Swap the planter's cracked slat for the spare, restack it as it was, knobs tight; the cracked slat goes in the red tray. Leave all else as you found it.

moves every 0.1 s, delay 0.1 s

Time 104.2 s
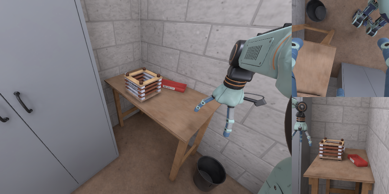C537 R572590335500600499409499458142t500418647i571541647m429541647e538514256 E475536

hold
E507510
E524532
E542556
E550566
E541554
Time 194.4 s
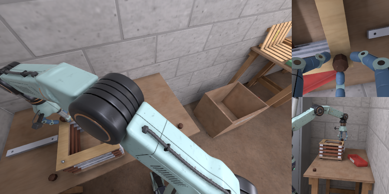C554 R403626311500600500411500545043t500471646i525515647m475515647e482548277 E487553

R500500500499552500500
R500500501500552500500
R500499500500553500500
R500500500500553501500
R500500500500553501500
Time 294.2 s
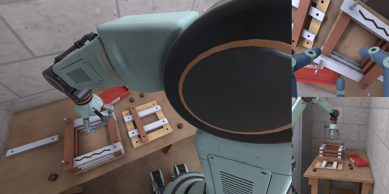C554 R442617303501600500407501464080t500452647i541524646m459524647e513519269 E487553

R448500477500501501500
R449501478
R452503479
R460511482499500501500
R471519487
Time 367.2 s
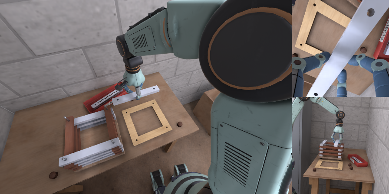C554 R483616341501600497463503593033t500470647i517514644m484514644e529517278 E487553

R449498486
R448500485
R450501485
R449502485
R449505486
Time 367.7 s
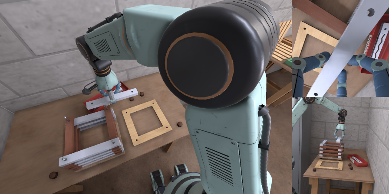C554 R456614333502600498464503593033t500470647i517514644m484514644e517522280 E487553

R450508486499501500500
R455511487
R460512489
R471509492
R480507494
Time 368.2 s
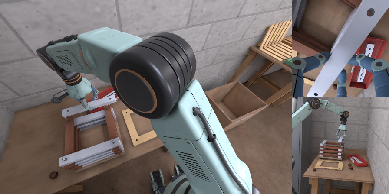C554 R430619326503600497465504593033t500470647i517514644m484514644e500533282 E487553

R489504497
R495502499
R499500500500500501500
R500500500
hold
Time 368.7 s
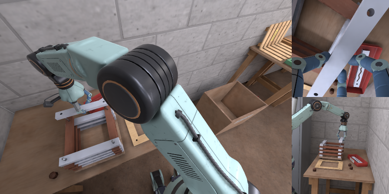C554 R424621324501600497465503593033t500470647i517514644m484514644e496536282 E487553

hold
R499503500
R499507500500501501500
R499508500
R500506500500500500500
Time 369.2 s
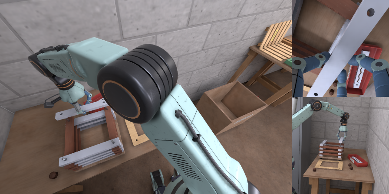C554 R424623324501600497465503594033t500470647i517514644m484514644e496537282 E487553

R500507499
R500509499
R500514500
R500518500
R500517500
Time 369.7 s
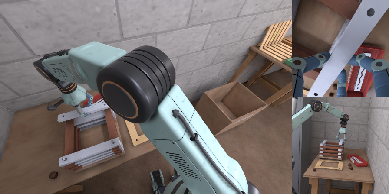C554 R424628324501600497465503594033t500470647i517514644m484514644e495538283 E487553

R500513500
R500508500
R500504500
hold
hold
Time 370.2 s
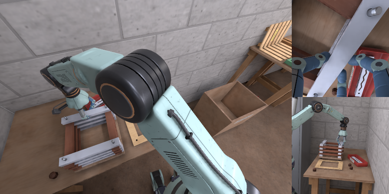C554 R424634324501600497465503594033t500470647i517514644m484514644e493540284 E487553

Rt500509497i497495498m503495498
Rt500503499i499498499m501498499
R500499500t500499500i501501500m499501500
R500497500t500497500i503502500m497502500
R500488500t500495500i505502500m495502500
R501478500501500500500t500484499i519508501m480509501
R501469500502500500500t500484499i521509502m478509502
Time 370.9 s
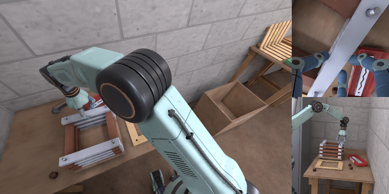C554 R424632324501600497465503594039t500467647i520515644m481515644e494539284 E487553

R504465501502501500500
R519472508502504501500t500496500i510504501
R535483515501507501500m496501500
R545492519500509500500
R550498521500511499500
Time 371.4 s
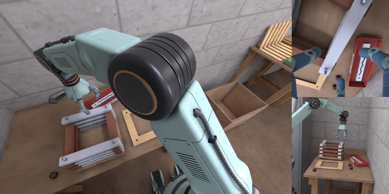C554 R432617327499600500470500596079t500452646i541524646m460524646e503531281 E487553

R550501522500511499500
R550501522500511500500
R550505521500511500500
R548511520500511499500
R545518520500511499500
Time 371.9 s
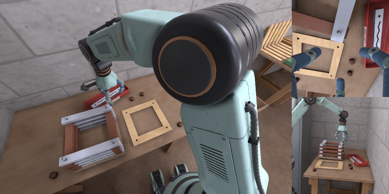C554 R459618339499600500491500600080t500452647i541524646m459524646e518523282 E487553

R544524520500511499500
R541529518500511499500
R539533517500510500500
R538535517500510500500
R538536516501511499500
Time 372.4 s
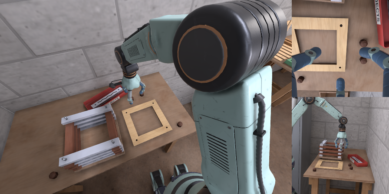C554 R482632349500600500511500599080t500452647i541524646m459524646e525523287 E487553

R537536516501511499500
R537536516500510500500
R534533515500509500500
R532530514500509500500
R523521510501507500500
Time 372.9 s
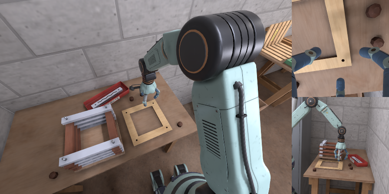C554 R503651358500600499531501595080t500452647i541524646m459524646e528530298 E487553

R516515507501505499500
R509508504
R504504502
R501502500500500500500
hold
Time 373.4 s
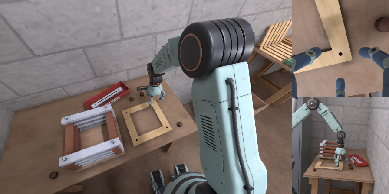C554 R511658362500600500538500593080t500452647i541524646m459524646e530534303 E487553

R500500500
hold
R500501500t500506500i495497500m505497500
R500507500t500512500i490494500m510494500
R499513500t500512500i490494500m510494500
R499518501t500512500i490494500m510494500
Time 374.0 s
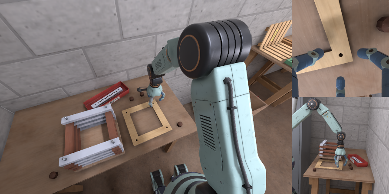C554 R511661361500600500538500593066t500460647i536521646m465521646e530534304 E487553

R499521501500499500500t500512500i490494500m510494500
R500519501t500504499i495497499m504497499
R500515500t500517494i479488492m521488492
R500510500t500518493i478487490m522487490
Rt500520493i478486490m522486490
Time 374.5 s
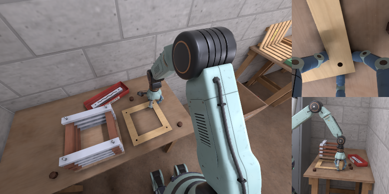C554 R511669362500600500537500593046t500469646i526516646m474516646e529540308 E487553

Rt500520493i478486490m523486490
Ri477485489m523485489
Rt500521492i476485488m524485488
Rt500522492i475484488m525484488
Rt500523491i474484487m526484487
Rt500524491i473483486m527483486
Rt500525490i472483485m528483485
Ri471482484m528482484
R500505500t500526489i471481483m529481484
R500502500499500500500t500527489i470481483m530481483
R500498500498500501500t500528488i469480482m531480482
R500494500497500501500t500528487i468480481m532480481
R500489500497500501500t500529486i468479480m532479480
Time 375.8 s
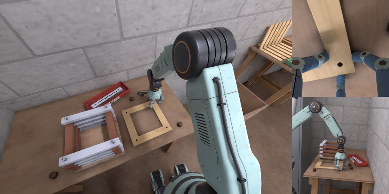C554 R511669362499600498537502593045t500470646i525516646m474516645e529540308 E487553

R500483500t500530485i467479479m533479479
R500478500
R500480500t500532484i465479477m534479478
R501485500t500533484i465478477m535478478
R501490500t500533483i464478476m536478476
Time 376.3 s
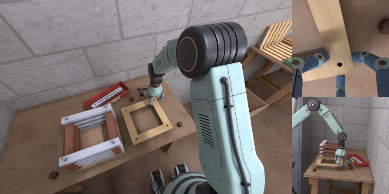C554 R511660362499600496537504593044t500469646i525515645m475516645e530536305 E487553

R500495500t500534482i464477475m537477475
Ri463477474
R500499500t500535481i462476473m538476473
hold
R500499499498500501500t500537480i461475472m539475472
Rt500537479i460475470m540475470
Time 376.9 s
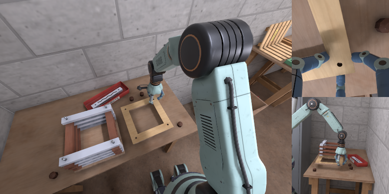C554 R511658362499600496537504593044t500469646i525515645m475515645e531534304 E487553

Rt500538478
R500498500t500539478i459474469m541474469
R500490500t500539477i459474468m542474468
R500479500t500540476i458473466m542474466
R500466500499501500500
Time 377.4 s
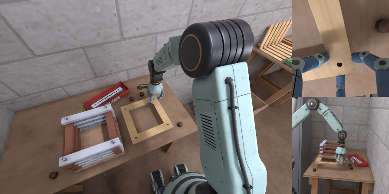C554 R511656362498600495537505593044t500469646i525515645m475515645e531534303 E487553

R500456499t500541475i457473465m543473465
R500450499
R500449499
R495448497498501501500
R488451494
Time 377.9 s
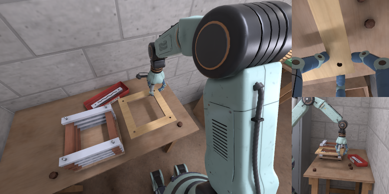C554 R511633362498600496538505593044t500469646i525515645m475515645e534525293 E487553

R476461488
R465471483
R457484479499501500500
R455494478
R453498477498501501500
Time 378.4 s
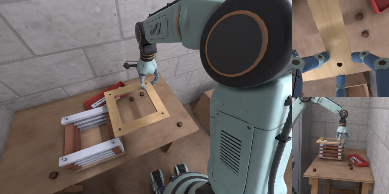C554 R496614355498600495539505592044t500469646i525515645m475515645e532519284 E487553

R453500477
R454501478
R453503477
R453506477499501502500i458473465m542472466
R454508478
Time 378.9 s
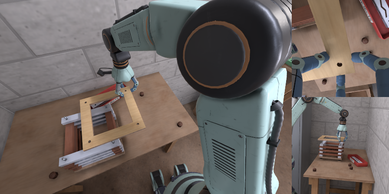C554 R470614342499600495540505592044t500469646i525515645m475515645e523521282 E487553

R460509481
R464510483498500501500
R474509487
R483507491
R491503496
